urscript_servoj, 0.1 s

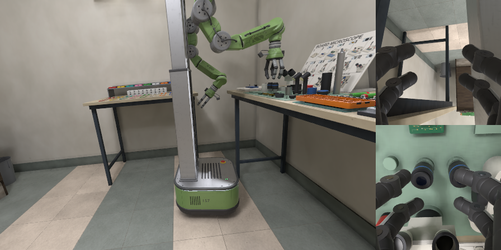R joints -10 -16 36 86 130 135 41, 424 -132 916, 0 1 -100, -16 99 1, 45, tips 18 -36 147, 18 25 147, -18 26 147, -18 -26 147. L joints -9 -48 31 69 144 115 -126, -10 203 733, -67 7 -74, -10 -99 0, 49, tips 18 33 147, 18 -33 146, -18 -33 146, -18 33 146. Torso joints 836. Base. Camera 42 -1210 943, -12 96 -26, 99 10 -8
servoj([-0.1810, -0.2741, 0.6296, 1.5050, 2.2702, 2.3626, 0.7077]) # right
rq_move(164) # right
set_thumb([0.018, -0.036, 0.147]) # right
set_index([0.018, 0.025, 0.147]) # right
set_middle([-0.018, 0.026, 0.147]) # right
set_ring([-0.018, -0.026, 0.147]) # right
servoj([-0.1566, -0.8348, 0.5363, 1.1998, 2.5122, 2.0028, -2.1916]) # left
rq_move(155) # left
set_thumb([0.018, 0.033, 0.147]) # left
set_index([0.018, -0.033, 0.146]) # left
set_middle([-0.018, -0.033, 0.146]) # left
set_ring([-0.018, 0.033, 0.146]) # left
set_torso([0.836])
set_base([0.000, 0.000, 0.0000])

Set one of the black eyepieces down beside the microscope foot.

servoj([-0.1257, -0.2794, 0.6386, 1.4985, 2.2579, 2.3598, 0.6503]) # right
rq_move(192) # right
set_thumb([0.018, -0.023, 0.147]) # right
set_index([0.018, 0.022, 0.147]) # right
set_middle([-0.018, 0.022, 0.147]) # right
set_ring([-0.018, -0.022, 0.147]) # right
servoj([-0.1558, -0.8349, 0.5363, 1.1997, 2.5113, 2.0025, -2.1924]) # left
rq_move(154) # left
set_index([0.018, -0.034, 0.147]) # left
set_middle([-0.018, -0.034, 0.147]) # left
set_ring([-0.018, 0.032, 0.147]) # left
set_base([0.000, 0.000, -0.0001])
